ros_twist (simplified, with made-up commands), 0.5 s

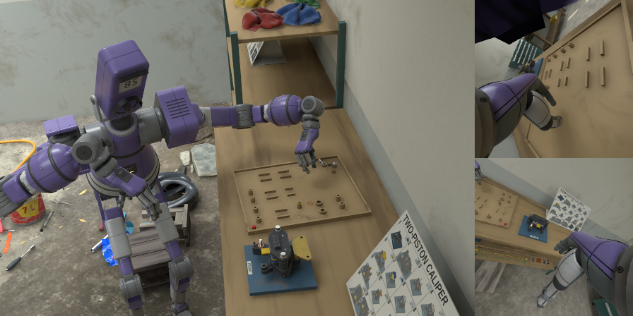R 481 -54 1089, 0 1 -100, 67 74 1, 96, tips 15 -12 123, 21 106 124, 4 106 125, -13 107 122. L 297 600 888, 34 16 -93, -46 89 -1, 14, tips 15 -26 124, 15 -67 125, 6 -43 73, -10 -40 65. Base. Camera 1690 -211 2014, -78 30 -55, 40 91 -7

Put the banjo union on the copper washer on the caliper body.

right_twist: {linear: {x: 0.000, y: 0.000, z: 0.000}, angular: {x: 0.00, y: 0.00, z: 0.00}}
right_gripper: {position: 0.096}
right_thumb: {thumb_x: 0.000, thumb_y: 0.000, thumb_z: 0.000}
right_index: {index_x: 0.000, index_y: 0.000, index_z: 0.000}
right_middle: {middle_x: 0.000, middle_y: 0.000, middle_z: 0.000}
right_ring: {ring_x: 0.000, ring_y: 0.000, ring_z: 0.000}
left_twist: {linear: {x: -0.094, y: 0.157, z: -0.029}, angular: {x: 0.00, y: -0.02, z: 0.06}}
left_gripper: {position: 0.016}
left_thumb: {thumb_x: 0.000, thumb_y: 0.003, thumb_z: 0.001}
left_index: {index_x: 0.000, index_y: -0.004, index_z: 0.001}
left_middle: {middle_x: 0.000, middle_y: 0.000, middle_z: 0.003}
left_ring: {ring_x: 0.000, ring_y: 0.000, ring_z: 0.002}
cmd_vel: {linear: {x: 0.000, y: 0.000}, angular: {z: 0.000}}
